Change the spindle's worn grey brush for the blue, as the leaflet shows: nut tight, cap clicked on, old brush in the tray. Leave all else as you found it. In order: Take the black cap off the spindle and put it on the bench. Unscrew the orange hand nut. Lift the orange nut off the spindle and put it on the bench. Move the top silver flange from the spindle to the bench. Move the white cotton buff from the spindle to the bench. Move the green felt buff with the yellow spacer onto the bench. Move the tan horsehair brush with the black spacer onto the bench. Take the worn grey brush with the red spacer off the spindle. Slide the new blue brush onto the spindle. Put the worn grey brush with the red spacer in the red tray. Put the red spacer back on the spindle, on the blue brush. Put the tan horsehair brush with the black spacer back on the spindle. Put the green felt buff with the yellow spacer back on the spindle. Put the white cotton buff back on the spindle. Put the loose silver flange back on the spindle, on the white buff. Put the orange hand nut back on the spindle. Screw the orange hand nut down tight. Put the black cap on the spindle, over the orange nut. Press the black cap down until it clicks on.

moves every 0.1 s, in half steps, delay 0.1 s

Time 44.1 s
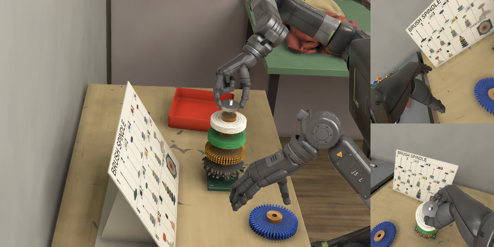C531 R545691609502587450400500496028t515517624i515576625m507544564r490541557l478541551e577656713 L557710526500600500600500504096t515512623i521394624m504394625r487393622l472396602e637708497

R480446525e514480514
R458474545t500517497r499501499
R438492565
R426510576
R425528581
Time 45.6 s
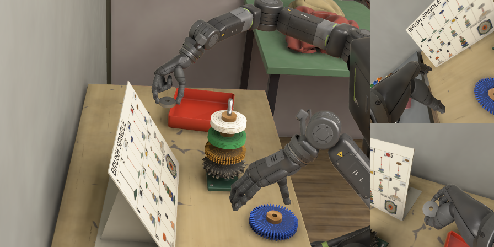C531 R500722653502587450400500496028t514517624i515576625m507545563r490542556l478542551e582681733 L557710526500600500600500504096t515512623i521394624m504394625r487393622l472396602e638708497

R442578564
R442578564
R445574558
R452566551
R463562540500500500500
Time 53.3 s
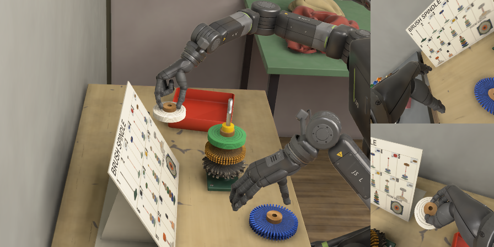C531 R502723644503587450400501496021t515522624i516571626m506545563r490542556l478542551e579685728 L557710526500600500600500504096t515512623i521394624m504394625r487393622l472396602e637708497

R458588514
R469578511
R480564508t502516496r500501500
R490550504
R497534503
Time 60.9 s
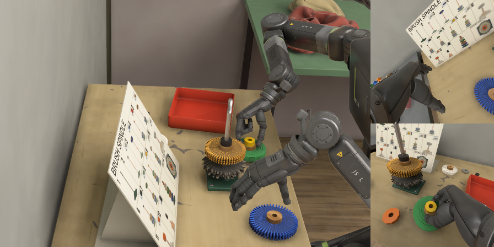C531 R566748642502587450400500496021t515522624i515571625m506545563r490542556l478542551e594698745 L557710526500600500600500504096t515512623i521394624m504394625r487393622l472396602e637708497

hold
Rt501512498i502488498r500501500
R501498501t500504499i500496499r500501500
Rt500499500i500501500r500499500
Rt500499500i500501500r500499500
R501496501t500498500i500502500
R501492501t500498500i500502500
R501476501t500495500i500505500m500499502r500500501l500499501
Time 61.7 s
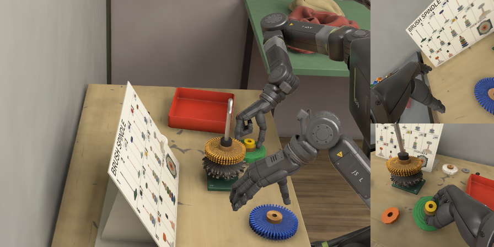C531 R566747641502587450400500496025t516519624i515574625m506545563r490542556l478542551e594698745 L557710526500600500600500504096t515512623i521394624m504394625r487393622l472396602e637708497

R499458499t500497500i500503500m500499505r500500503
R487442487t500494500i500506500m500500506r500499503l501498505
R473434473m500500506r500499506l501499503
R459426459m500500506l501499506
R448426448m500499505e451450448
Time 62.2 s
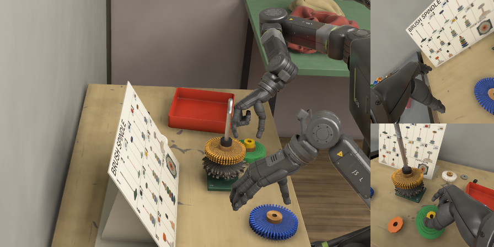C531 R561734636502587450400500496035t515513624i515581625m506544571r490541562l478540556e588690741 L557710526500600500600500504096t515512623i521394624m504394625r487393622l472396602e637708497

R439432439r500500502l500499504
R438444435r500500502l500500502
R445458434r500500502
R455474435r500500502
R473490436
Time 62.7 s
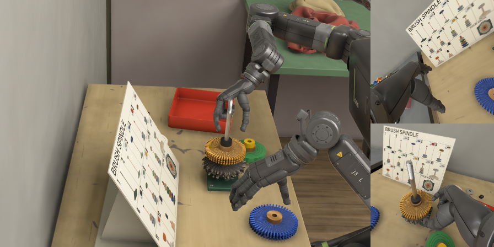C531 R546721620503587450400501496035t515512624i515581625m506543574r490541565l478539560e577682724 L557710526500600500600500504096t515512623i521394624m504394625r487393622l472396602e637708497

R490502439
R500510452
R503514469t500503500i500497500
R503518486t500505500i500495500
R503520497i500495500
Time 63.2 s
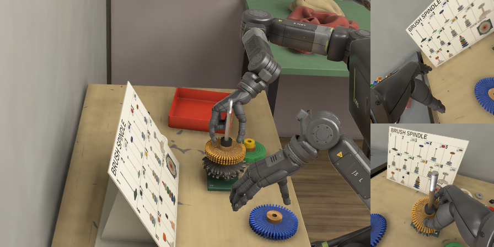C531 R545724609502587450400500496032t516514624i515579625m506543574r490541566l478539560e572684713 L557710526500600500600500504096t515512623i521394624m504394625r487393622l472396602e637708497

R501514501
Rt500509499i501492499m500500498r500500498l501500498
Rt499500500i500499500m500500501r500499500l501500500
Rt500505500i501494500m500500499r500500499l500500499
Rt501510499i501489499m500500497r500500497l500500498
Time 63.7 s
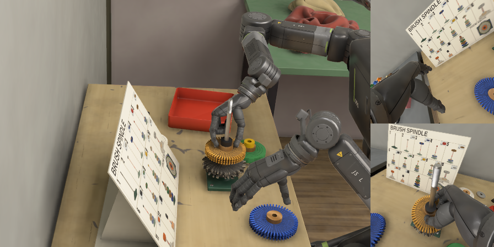C531 R544726609502587450400500496024t515519624i515573625m506543574r490540565l479539559e572685713 L557710526500600500600500504096t515512623i521394624m504394625r487393622l472396602e637708497

Rt501516497i502483496
Rt501515497m500500497r500500497l501501497
Rt501517496i502483496m500500497r500500497
Rm500500497l501501498
Ri501484496m500500497r500500497l500500498
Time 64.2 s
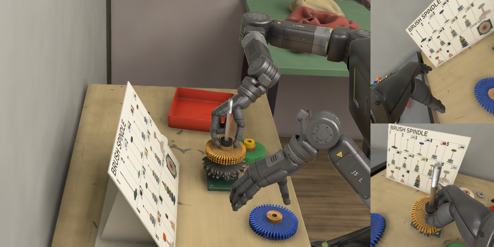C531 R545726609502587450400500496020t515522624i516571625m506543568r490540560l479540555e572685713 L557710526500600500600500504096t515512623i521394624m504394625r487393622l472396602e637708497

Ri501483496m500500497l500500498
R501486501m500500497r500501497l500500498
R501466501
R501438501m500501498l500501498
R503412503e504442499
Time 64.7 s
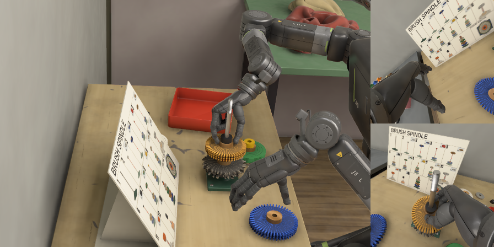C531 R544720609502587450400500496021t515522624i515571625m506544564r490541557l479541552e572682713 L557710526500600500600500504096t515512623i521394624m504394625r487393622l472396602e637708497

R503396503m500501499r499501499
R501388501
R501390501
R501388501
R501394504
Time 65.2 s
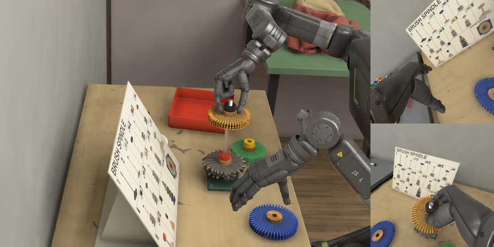C531 R544694608502587450400500496021t515522624i515571625m506545563r490542556l478541551e574666712 L557710526500600500600500504096t515512623i521394624m504394625r487393622l472396602e637708497

R501402507
R494418523
R482438547
R470460572
R465480586
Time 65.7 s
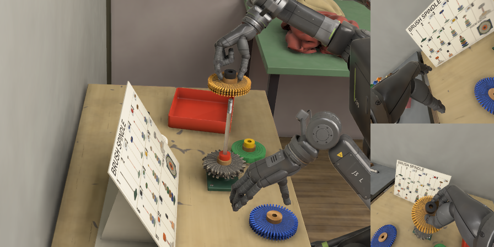C531 R541675616502587450400500496021t515522624i515571625m506545563r490542556l478541551e577660716 L557710526500600500600500504096t515512623i521394624m504394625r487393622l472396602e637708497

R466510582
R473548564
R482582547t500516497r500501499
R486602537
R489610534e514556540
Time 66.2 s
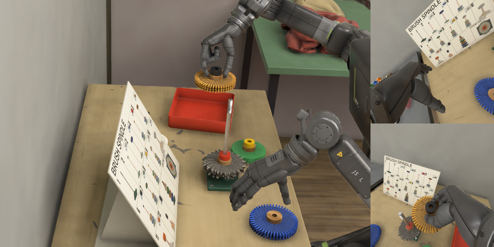C531 R534689632502587450400500496021t515521624i515570625m506545563r490542556l478541551e581671730 L557710526500600500600500504096t515512623i521394624m504394625r487393622l472396602e637708497

R489612534
R489612534
R489612534
R489612531
R489612531
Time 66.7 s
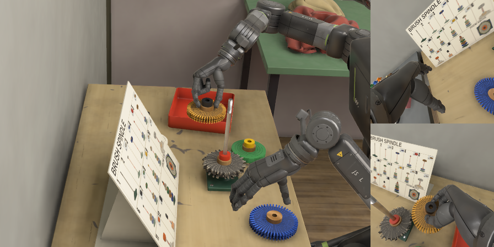C531 R531718640502587450400500496021t514521624i515570625m506545563r490543556l478541551e586686738 L557710526500600500600500504096t515512623i521394624m504394625r487393622l472396602e637708497

R490608530
R492596528e516540513
R493584521
R496568513
R499554507
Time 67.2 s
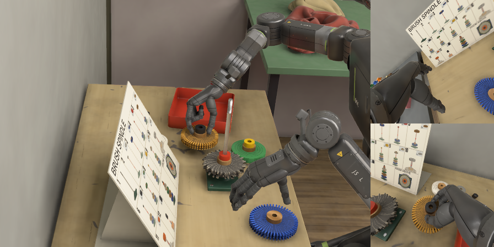C531 R528743645503587450400500496021t514521624i515570625m506545563r490543556l478541551e589697741 L557710526500600500600500504096t515512623i521394624m504394625r487393622l472396602e637708497

R501534504
R501518501
hold
hold
hold
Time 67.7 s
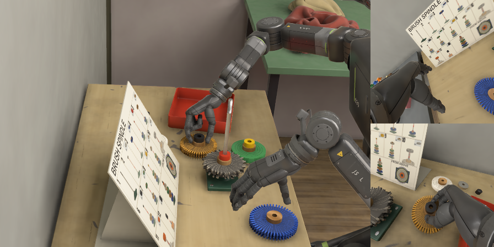C531 R528748645502587450400500496021t514521624i515570625m506545563r490543556l478541551e590699740 L557710526500600500600500504096t515512623i521394624m504394625r487393622l472396602e637708497

Rt501513497i502488497
Rt500505499i501496499
R501498501t500499500i500501500
Rt500499500i500501500
Rt500498500i500502500
R501492501t500498500i500502500
R503478500t500495500i500506500m500500502r500499501l500499501
R504462499t500497500i500503500m500499505r500497503l501498503
R513456487t500495500i500507500m500499507r500498506l501498505
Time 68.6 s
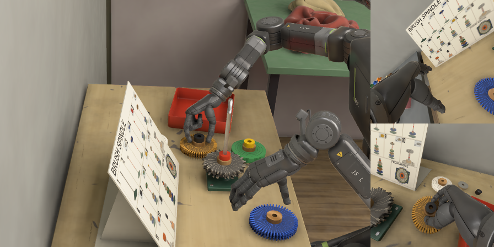C531 R528745645502587450400500496029t515516624i515576625m506544564r490542556l478541551e589698741 L557710526500600500600500504096t515512623i521394624m504394625r487393622l472396602e637708497

R520458472m500499507r500499504
R534466446m500500505r500500503
R547470428i500501500m500500504r500500502l500500502
R554470418r500500502e459492448
R552470417r500500502l500500502
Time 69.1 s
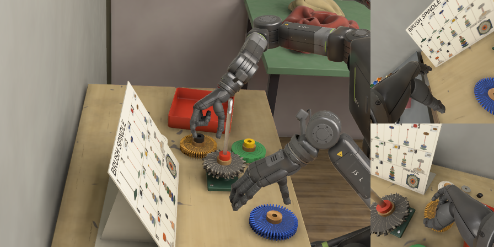C531 R536737633502587450400500496035t514512624i515581625m506543574r490540562l478539557e583696733 L557710526500600500600500504096t515512623i521394624m504394625r487393622l472396602e637708497

R544478422r500500502
R534486429r500500502l501500502
R521496436r500500502
R513504442
R506512458
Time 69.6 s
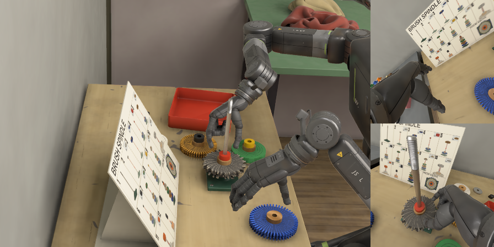C531 R544733614502587450400500496035t515512624i515581625m506543574r490540565l479539559e574696717 L557710526500600500600500504096t515512623i521394624m504394625r487393622l472396602e637708497

R503516472t500503500i500497500
R501518487t500505500i500495500
R503520497i500495500
hold
R501504501t501508499i501492499m500500498r500500498l500500499
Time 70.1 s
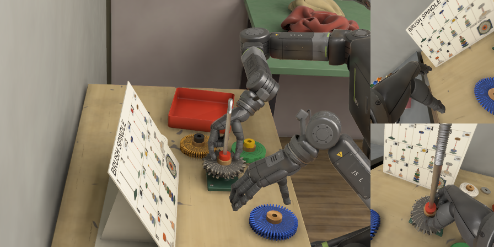C531 R545738609502587450400500496029t515516624i515577625m506543574r490540566l479539559e573699713 L557710526500600500600500504096t515512623i521394624m504394625r487393622l472396602e637708497

Rt500501500i500498500m499500500r500500501l500501500
Rt500507499i501493499m500500499r500500499l500500499
Rt500511498i501488498m500500497r500500497l500500497
Rt501514497i502485497r500500497l501500497
Rm500500497r500500497
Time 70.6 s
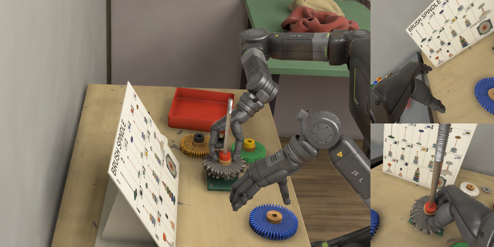C531 R545738609502587450400500496021t516522624i516572625m506543571r490540563l479539557e573699713 L557710526500600500600500504096t515512623i521394624m504394625r487393622l472396602e637708497

Rt500515497i501484496m500500497r500500497l501501498
Rm500500497l500500498
Rm500500497r500500497l500500498
Rm500500497r500501497l500500498
hold
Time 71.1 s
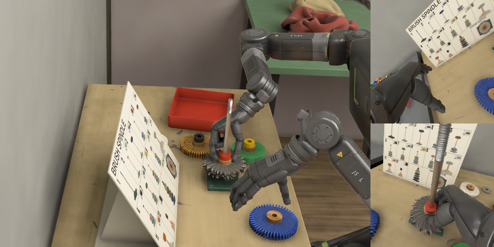C531 R545738608502587450400500496020t516522624i515571625m506543567r490540559l479540554e573699713 L557710526500600500600500504096t515512623i521394624m504394625r487393622l472396602e637708497

R501496501m500500497r500501498l500501498
R501480501
R501456501t501512498i502486498m500501498r500501499
R503426500t501510498i502488498l500501499
R503408503t500505499i501494499m500501499r499501499
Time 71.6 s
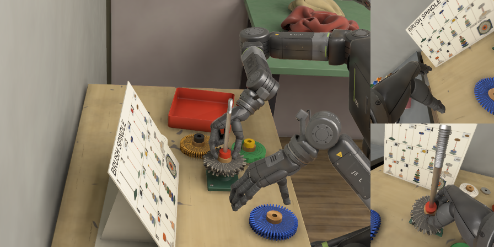C531 R545733608502587450400500496021t515522624i515571625m506544563r490541557l478541552e572695713 L557710526500600500600500504096t515512623i521394624m504394625r487393622l472396602e637708497

R503396503t501508499i501492498r499501499
R503394503t501510499i501490498r499501499
R501394501t501511498i501488498
R501394501t501513497i502486497r500501500
R501394501t501514497i502484497
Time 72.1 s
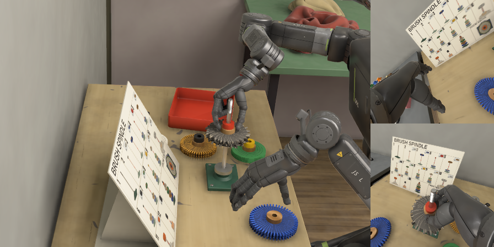C531 R545707608502587450400500496021t515522624i515572625m506545562r489542556l478542551e571680712 L557710526500600500600500504096t515512623i521394624m504394625r487393622l472396602e637708497

R503396503t501515497i502484496
R503400503
R504406504
R508428517
R514454534
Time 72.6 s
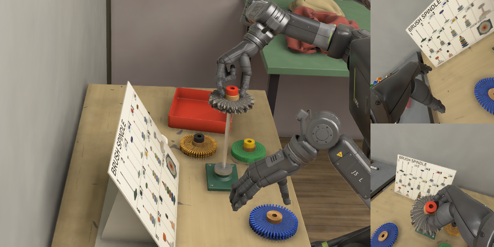C531 R545683609502587450400500496021t515522624i515571625m506545562r490543556l478542551e573667710 L557710526500600500600500504096t515512623i521394624m504394625r487393622l472396602e637708497

R525478562
R534492585
R534508602e540516593
R527520606e548526599
R511536605e554538596
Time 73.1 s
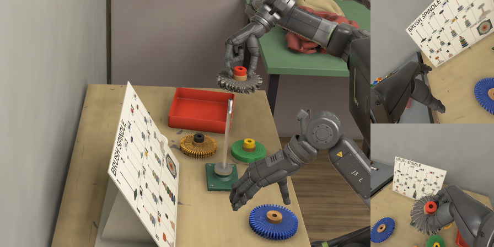C531 R552680627502586450400500496021t515522624i515571625m506545562r490543556l478542551e581670729 L557710526500600500600500504096t515512623i521394624m504394625r487393622l472396602e637707497

R496550598
R483558593
R477564591
R475566591
R475566591
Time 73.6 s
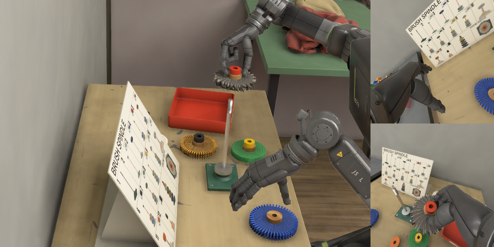C531 R549694651502587450400500496021t515522624i515571625m506545562r490543556l478542551e597683749 L557710526500600500600500504096t515512623i521394624m504394625r487393622l472396602e637708497

R476564589
R476564589
R475564588
R473566589
R475566591
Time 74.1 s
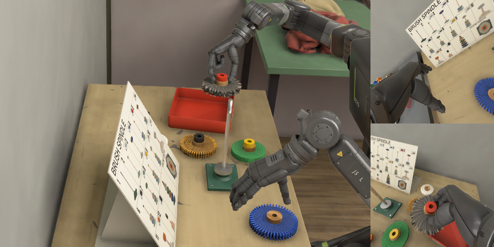C531 R542712674502587450400500496021t515522624i515571625m506545562r490543556l478542551e615690760 L557710526500600500600500504096t515512623i521394624m504394625r487393622l472396602e637708497

R477564588
R477560579
R480554568
R489546545
R496538524
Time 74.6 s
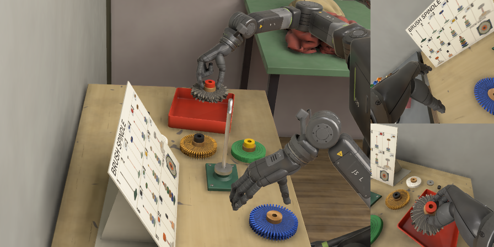C531 R536728694502586450400500496021t515522624i515571625m506545562r490543556l478542551e625691764 L557710526500600500600500504096t515512623i521394624m504394625r487393622l472396602e637708497

R500522506
R501506501
hold
hold
hold
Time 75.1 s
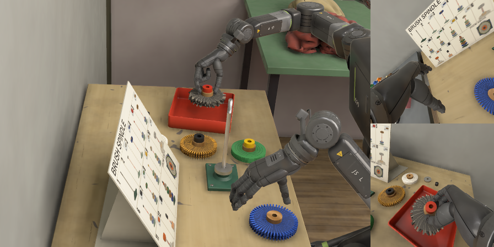C531 R536732695502587450400500496021t515522624i515571625m506545562r490543556l478542551e625692764 L557710526500600500600500504096t515512623i521394624m504394625r487393622l472396602e637708497

hold
R501496499
R500496497
hold
hold
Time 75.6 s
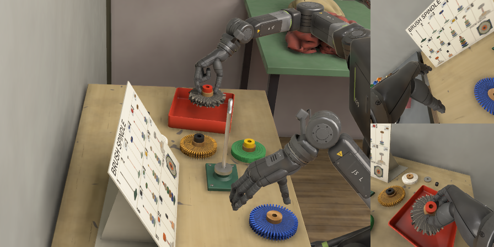C531 R535732695502587450400500496021t515522624i515571625m506545562r490543556l478542551e625692764 L557710526500600500600500504096t515512623i521394624m504394625r487393622l472396602e637708497

hold
R506512500
R506528500
R506544500
R503550500e500506500
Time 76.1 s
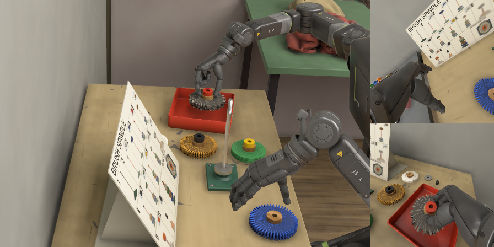C531 R536737695502587450400500496021t515522624i515571625m506545562r490543556l478542551e625693764 L557710526500600500600500504096t515512623i521394624m504394625r487393622l472396602e637708497

R503550500e496504499
R501540499
R501528499
R501518501
R501506501
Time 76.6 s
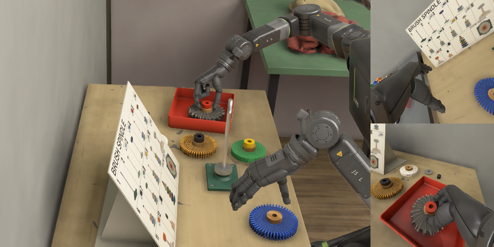C531 R536747695502586450400500496021t516521624i515571625m506545562r490543556l478542551e624694764 L557710526500600500600500504096t515512623i521394624m504394625r487393622l472396602e637708497

hold
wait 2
Li499500500m500507500r500502500
Li497500500m500533494r500520501l501508504
Li495500500m501555473r501552487l503537506
Lm502550457r502562457l507561486
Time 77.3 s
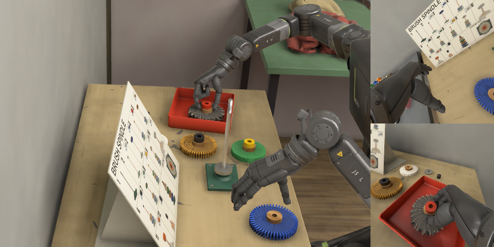C531 R536747695502586450400500496021t516521624i515571625m506545562r490543556l478542551e624695764 L557710526500600500600500504091t515512623i519394624m504417622r488407623l473401605e637708497

Li497500500m502526461r502540448l506552460
Lm501508479r502513462l504525456
Lm500502493r501501488l500503475
Lm500501495r500500498l500500492
L503500503t500498501i500507502m500500496r500500497l500500495
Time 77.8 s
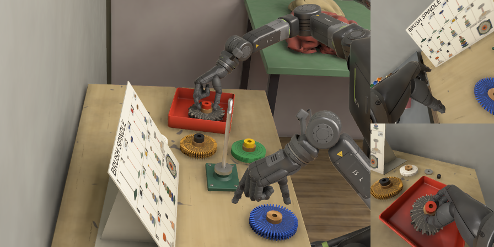C531 R536747695502586450400500496021t516521624i515571625m506545562r490543556l478542551e624695764 L557710526500600500600500504071t515512623i515395624m506457578r490460570l478461564e637708497

Rt499516496 L508508514506500500500t500492501i500512501
L516520527514500500500t500488501i500515501
L525538545524500501500t500487501i500511500
L535552561530500501500i500511500
L541560569535500501500i500505500e535596538
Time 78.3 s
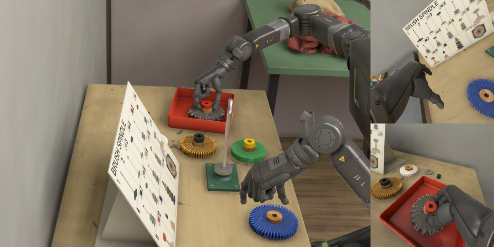C531 R536747695502586450400500496021t516522624i515571625m506545562r490543556l478542551e624695764 L561716533499599512600500504049t515498627i515412625m506457574r490460566l478461560e642716499

L542564574538500501500t500497498i500504500
L542564574538500501500t500492499i500502500
L542564574535500501500t500496500i500507500
L535560561531500500500t501480499i502523497m500500497r500499498l501499498
L525554545524500501500t500497500i500499500m501500500r500499500l501500500
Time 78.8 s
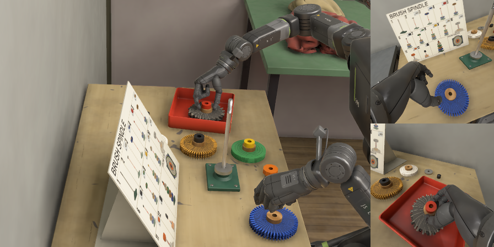C531 R536747695502586450400500496021t516522624i515571625m506545562r490543556l478542551e624694764 L571732553498591542600500504036t515491624i515422625m506457574r490460566l478461560e655741514

L514546528514500500500i499492500m500500501
L507538513t499506500r500500501
L501524504
hold
hold
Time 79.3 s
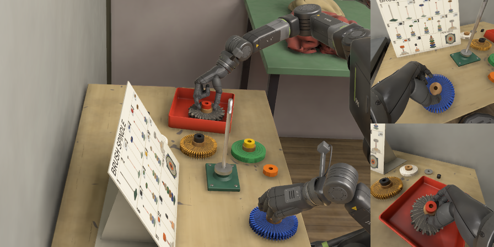C531 R536747695502586450400500496021t516522624i515571625m506545562r490543556l478542551e624694764 L574742558498586550600500504035t515487624i515419625m506457574r490460566l479461560e661746520

hold
hold
L501512501
L503526503t500496500i500503500
L503530503t500495500i500505500
L501524501i500505500
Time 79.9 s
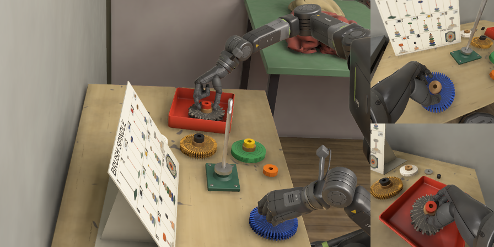C531 R536747695502586450400500496021t516522624i515571625m506545562r490543556l478542551e624694764 L574746559498586550600500504031t515485624i515421625m506457574r490460566l479461560e664748522

L500514500t500495500i500504500m500500499r500500499l500500499
Lt500499500i500502500m501500500r499500500l500499500
Lt500496500i500505500m500500499
Lt500499500i500502500m500500501l500500501
Lt500496500i500505500l500501500
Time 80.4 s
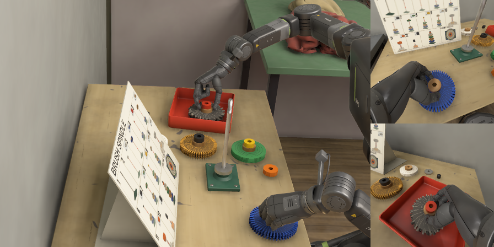C531 R536747695502586450400500496021t516522624i515571625m506545562r490543556l478542551e624694764 L574748559498587550600500504023t515480624i515427625m506457574r489460566l479461560e665748523

Lt500496500i500505500r501500500
Lt500496500i500502500
Rt498516496 L500500500t500496499i501504499m500500499
Lt500490498i501510498m500500497r500500497l500499498
Lt501484496i502517496l501500497
Lt501484496m500500497r500500497l501499497
Lt501483496i502517496m500500497r500500497l501499497
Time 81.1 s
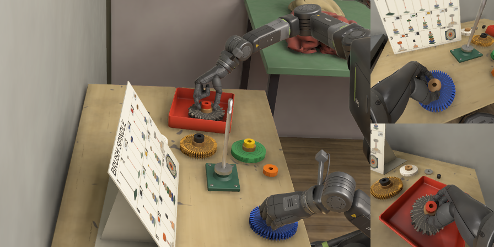C531 R536747695502586450400500496021t515522624i515571625m506545562r490543556l478542551e624694764 L574748559498587550600500504020t515477624i515429625m506457572r490460564l479461557e665748523

Lm500500497
Lm500500497r500500497l500500498
Lt502483496m500500497r500500497l500500498
hold
Lm500500497r499499497l500499498
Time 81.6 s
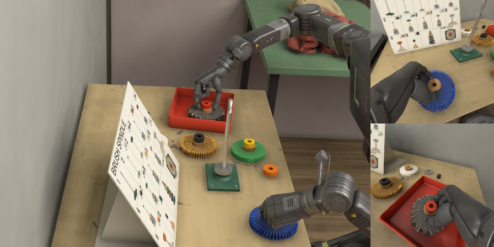C531 R536747695502586450400500496021t515522624i515571625m506545562r490543556l478542551e624694764 L574748559498587550600500504019t515477624i515429625m506457567r491460559l479460553e665748523

L500488500
L499468501
L489442508m500499498r500499499l500499499e452486477
L475420520
L463406531
